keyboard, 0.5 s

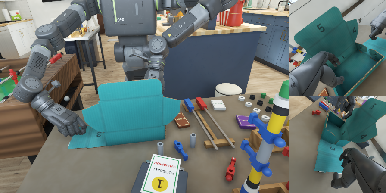R -290 428 502, 4 100 -1, 96 -5 -27, 28, tips 16 18 106, 16 77 108, 6 44 74, -10 40 66, -21 39 59. L -15 347 553, -16 99 0, 14 2 99, 40, tips 15 -20 124, 24 -74 125, 6 -74 125, -10 -40 66, -22 -39 59. Base. Camera 450, -3 48 87, 100 5 0

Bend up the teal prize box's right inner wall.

L> a9 f26 s2 i1 e16 x1
